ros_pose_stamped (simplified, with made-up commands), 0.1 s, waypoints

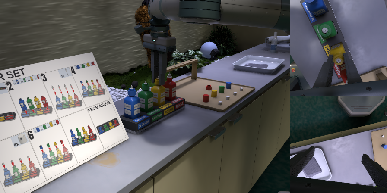R 481 -260 309, 0 0 -100, 14 99 0, 128. L 501 511 134, 0 0 -100, 100 -1 0, 27. Base. Camera -354 1265 458, 74 -60 -32, -63 -78 1
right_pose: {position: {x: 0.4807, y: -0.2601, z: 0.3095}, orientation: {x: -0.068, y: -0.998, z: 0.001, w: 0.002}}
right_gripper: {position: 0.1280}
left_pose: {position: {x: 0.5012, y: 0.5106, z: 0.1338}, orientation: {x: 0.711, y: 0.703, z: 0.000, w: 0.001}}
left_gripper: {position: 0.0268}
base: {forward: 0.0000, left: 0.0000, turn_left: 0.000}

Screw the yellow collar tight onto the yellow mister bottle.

right_pose: {position: {x: 0.4806, y: -0.2604, z: 0.3093}, orientation: {x: -0.068, y: -0.998, z: 0.000, w: 0.002}}
left_pose: {position: {x: 0.5012, y: 0.5105, z: 0.1342}, orientation: {x: 0.820, y: 0.572, z: -0.001, w: 0.002}}
left_gripper: {position: 0.0005}
base: {forward: 0.0005, left: -0.0003, turn_left: 0.000}
